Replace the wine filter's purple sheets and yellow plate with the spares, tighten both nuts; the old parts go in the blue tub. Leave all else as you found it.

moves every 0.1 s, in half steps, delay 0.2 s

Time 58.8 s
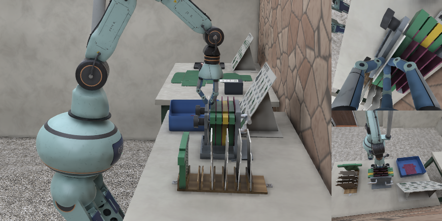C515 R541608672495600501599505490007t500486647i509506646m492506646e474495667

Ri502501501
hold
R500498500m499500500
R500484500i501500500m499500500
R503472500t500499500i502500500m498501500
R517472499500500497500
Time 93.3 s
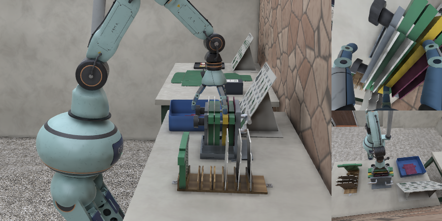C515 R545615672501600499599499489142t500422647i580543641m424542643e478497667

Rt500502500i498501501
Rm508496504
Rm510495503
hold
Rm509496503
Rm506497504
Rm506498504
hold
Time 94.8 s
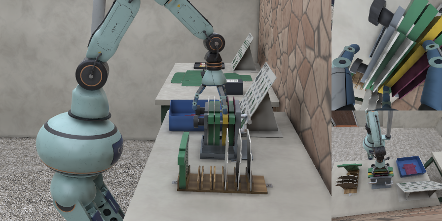C515 R545614672501600499599499489142t500430649i578543642m425541644e478497667

R497508500502500503500
R497506500t500501500i477492507
R499496498
R502482499i477492507
R503460500
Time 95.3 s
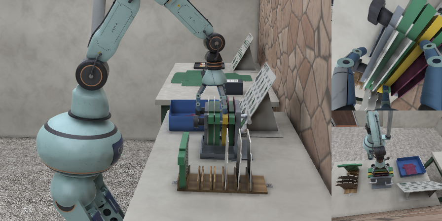C515 R546614672501600499599499489137t500440651i577539644m425539645e477497667

R503440500
R503426500
R503416500
R503402500i478495506
R502388503t500499500i479496506m522496505
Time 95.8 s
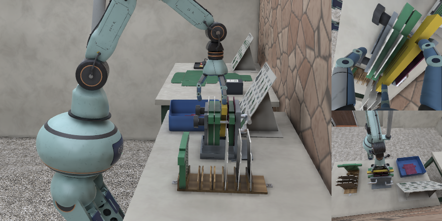C515 R546602672500600500599500489135t500441650i577536644m426535646e472494667

R504396528
R507414561t500498500i480496506m521496505
R511446595m520497505
R513480617i480497506
R512496625t500499500
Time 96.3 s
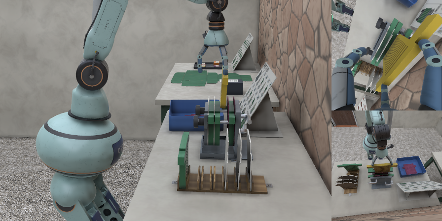C515 R547575678500600500599500489135t500440650i577536644m426534646e464490668

R507500626
R489506623502498503500t500502500i478495506m523496506
R470516620502498506500i477495506m523495506
R449526614503498508500
R435532605505496509500
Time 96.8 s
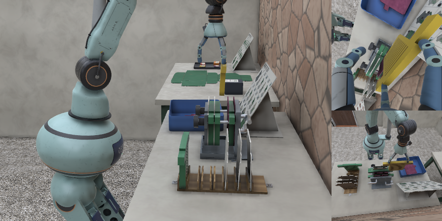C515 R548573715498600499599502489136t500439650i577536644m426534646e472495680

R428534597503496510500i478495506m523496506
R427536595501496512500t500499500i479496506m522496506
R427538598503496513500m521497505
R427536598504496512500t500498500i480496506
R427536595503496510500i480497506
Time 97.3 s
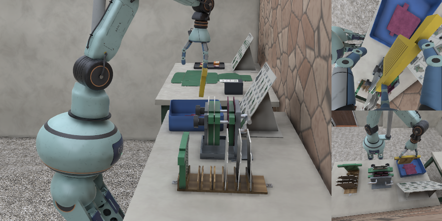C515 R529583743488599500599511493135t500440651i576536644m426534646e472498691

R428538592501496512500m520497505
R439550578503496510500
R456564560503498508500t500502500i478495506m523496505
R475576533i477495507m523496506
R491580512501500502500
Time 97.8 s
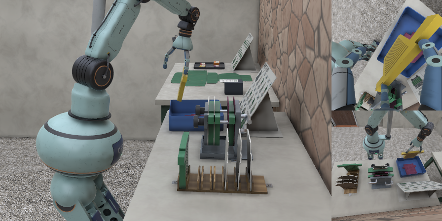C515 R510595767479598500598521496136t500439651i577536644m426534646e473504705

R498574501
R500562500i477495506
R502546499
R502534499
R506528498
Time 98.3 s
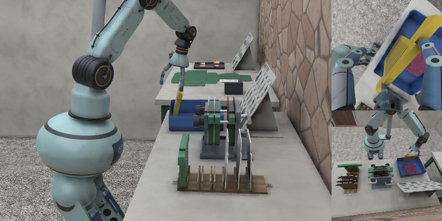C515 R508613770477597500597523497135t500440651i576536645m426534646e477509710

R514524499501500502500t500499500i479496506m523496506
R532520498501500504500m522496506
R549518497499500506500i480496506
R556522497501500507500t500499500m522497506
R557528498502500509500
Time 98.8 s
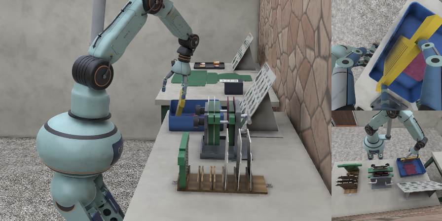C515 R513621770475597501597525497135t500440651i576536645m425534646e483516713

R554534498502500509500
R549538497502500506500i479496506m522496506
R544540498502500506500t500501500m523496506
R542542498502502506500
R534542498i478496506
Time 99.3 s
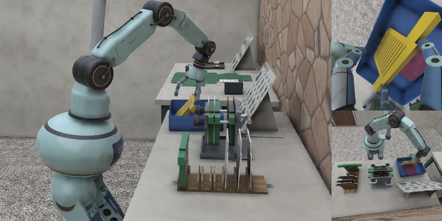C515 R527628770469595500595531497136t500439651i576536645m425534646e492528715

R524538499
R518534501502500499500
R516530500i479496506
R512518499
R504506499m522496506
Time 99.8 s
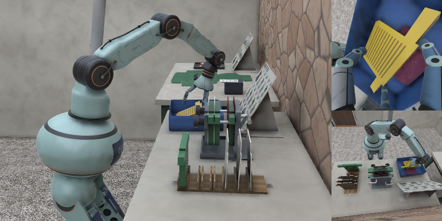C515 R535640769465594501594535497135t500440651i576536645m425534646e500542718

Rt500499500
hold
R500498500500500500500i482493505m519492505
Rt500491498i489497503m512497503
R500500500t500473492i502505497m497506497
Rt500465487i511513491m487514490
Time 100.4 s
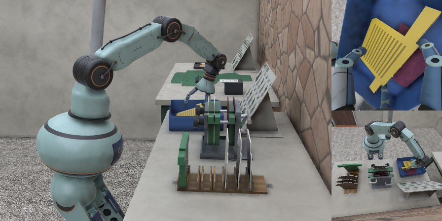C515 R536641769466594501594535497135t500439651i576535645m425533646e500542718

Rt500471486i513513489m485515488
Rt500484490i510512491m489513490
Rt500495496i504506496m496508495
Rt500498498m500504499
Rt500499499
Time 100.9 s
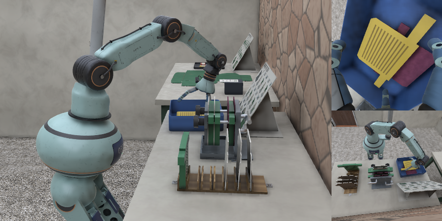C515 R536641769466594501594534497142t500401636i587548635m412547635e500542718

hold
R500498500
R500480500
R500460500
R499440498
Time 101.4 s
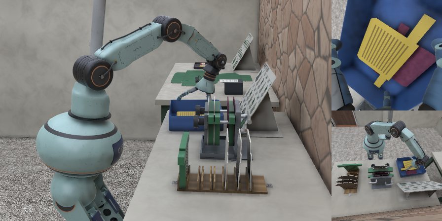C515 R536641769466594501594534497142t500399633i588550634m412551634e500542718

R499426496
R497406490
R492396481
R489386470
R492386458500500500500
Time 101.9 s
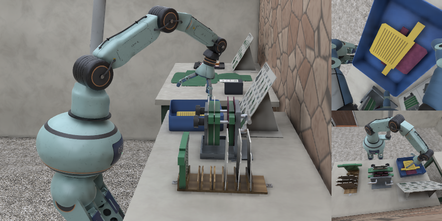C515 R536620768466594501594534497142t500399633i588550634m412551634e496532714

R499406434499500498500
R505430409499502496500
R510458390498502494500
R516480378498502494500
R519494376498504494500
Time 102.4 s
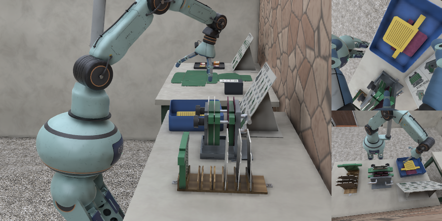C515 R536595746470595502595530496142t500399633i588550634m412551634e487510697

R519498376498504491500
R518498377498502491500
R519498376497502492500
R519498376497502492500
R519498378497502492500
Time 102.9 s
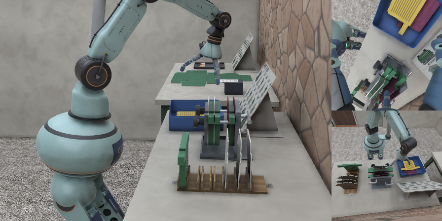C515 R540594715476597503597524493142t500399633i588550634m412551634e482502683

R515498376498504491500
R508500374498504491500
R495504374497502492500
R485506377497500492500
R475508380497500492500
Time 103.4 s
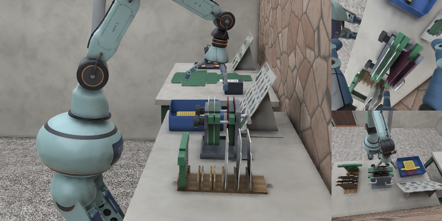C515 R544594681483599503598517490142t500399633i588550634m412551634e476497670

R463512382497502492500
R451514386498502494500
R444516389498500494500
R440516392496500495500
R438516391496500495500
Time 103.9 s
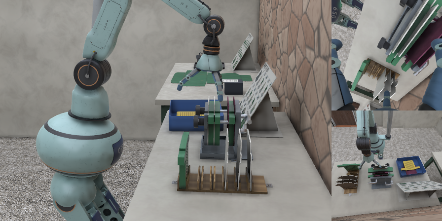C515 R534597649490599503599510489142t500399633i588550634m412551634e467492661

R437518394496500495500
R438518391496500495500
R439516393496500495500
R438518391496500495500
R444516399498500497500
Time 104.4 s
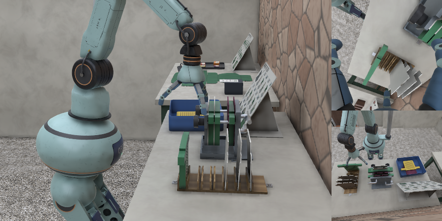C515 R517601619496600501599504489142t500399633i588550634m412551634e459489656

R451514411498500497500
R464512434
R475508456497500500500
R490504477
R497502492
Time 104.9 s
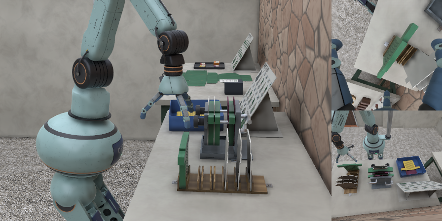C515 R504605596500600501599500489142t500399633i588550634m412551634e458490648

R500500500
hold
hold
R497514500t500504503i496498503m503498502
R493530501
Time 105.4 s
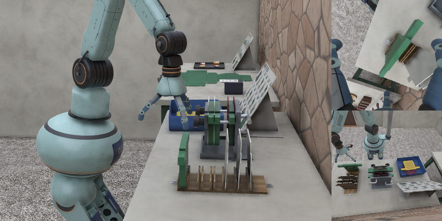C515 R503605594500600500599500489142t500399633i588550634m412551634e459491647

R490542500t500503503m503498502
R490548500t500502501i497498502m503498501
R493542501t500505503i492496504m507496504
R496534501t500501500i498499501m502499501
R497532500t500503502i495498503m504497503
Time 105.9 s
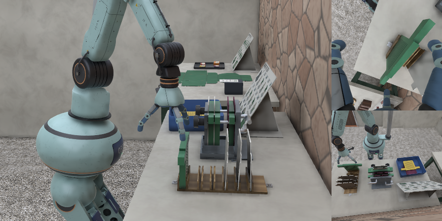C515 R501615594499600500599501489142t500403637i584548637m417548637e461492644

R500530500t500505502i493496504m507496504
R500526500t500504503i494496504m506496504
R500522500i505503497m500500501
R500512500t500506506i506504497m496503499
R503506500t500508506m494503497
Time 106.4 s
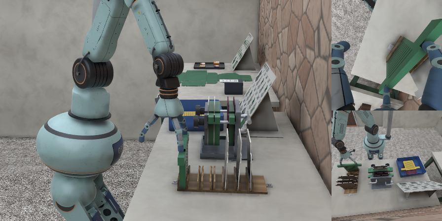C515 R501623594500600500599500489142t500409640i578545641m423544641e465495640

R506504498t500511505
R506502498t500511502
R503500500
Rt500502500
Rt500498500
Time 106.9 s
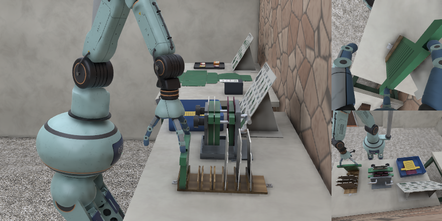C515 R502623594500600500599500489142t500423647i583548638m418548638e466496639

Rt500498500
hold
Rt500495499i498498502m501500501
Ri493495504m506497503
Rt500502501i486491508m513492507
Rt500512503i478487510m521488509
Ri479489509m519489508
Rt500508502i480491508m518492507
Rt500508503i477490509m521490508
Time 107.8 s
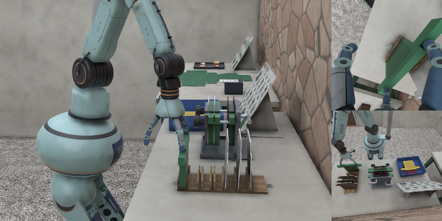C515 R502623594500600500599500489142t500423648i579543641m423543642e466495639

Rt500507503i476490509m522491508
Rt500507501i475489508m523490508
Rt500506499i473489508m525490508
hold
Ri473490508
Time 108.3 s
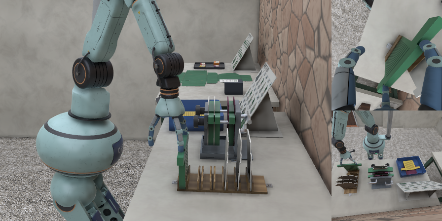C515 R502622594501600500599499489140t500437652i577539644m425539644e465495640

hold
R498508501
R500498500
R503482500
R503456500
R500434500
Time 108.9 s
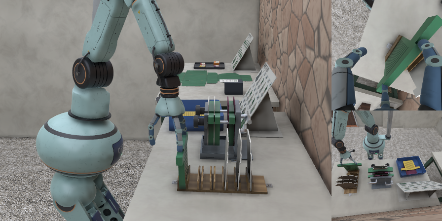C515 R502621594501600500599499489134t500441650i576535645m425535645e465495640

R499422506m524495506
R500414510t500499500i476495506m523495506
R504406518t500498500m523496506
R508400527t500498500i477497506m522497506
R525408539t500498500i478497506
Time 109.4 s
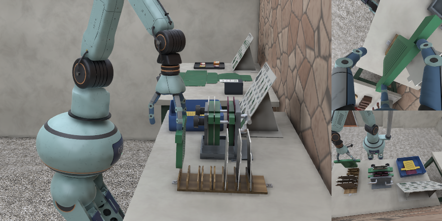C515 R503599596500600500599500489134t500440650i575534645m425534645e455489651

R544422549m521497506
R563440557
R574454562502500499500m522497506
R578460564t500501500i477496506m523496506
R576462565t500502500i476495506m524495506
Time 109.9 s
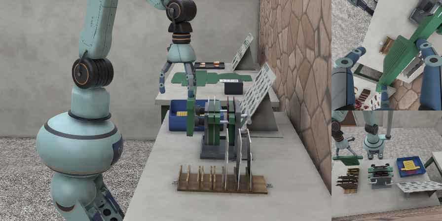C515 R513580608499600499599501489136t500438650i575534646m424534645e450487659

R576462565i475495506
R575462566
R571468574
R563476583i476496506
R547486593m523496506
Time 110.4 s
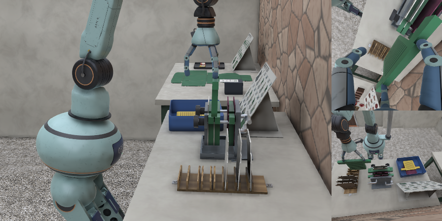C515 R536569629499600499599501488134t500440650i575534646m424534645e457488659

R533494601t500499500i477496506
R520502604
R513506604m522497506
R511508598t500499500
R510508591i478497506
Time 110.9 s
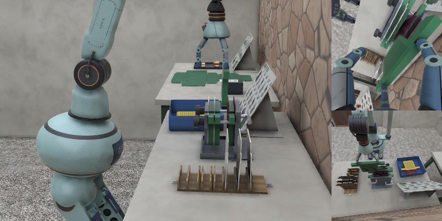C515 R544568653499600499599501488135t500439650i575534646m424534645e460489663

R507506568
R505502542i477496506m523496506
R503500520t500501500
Ri476496506
Rm524496506
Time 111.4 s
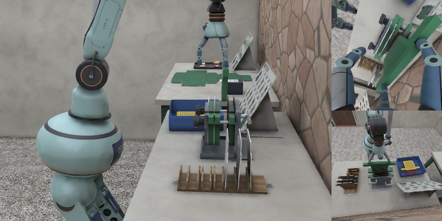C515 R546569672499600499599500488135t500439650i575534646m424534645e462490666

R499500498502500499500
hold
R500498500m523496506
hold
hold
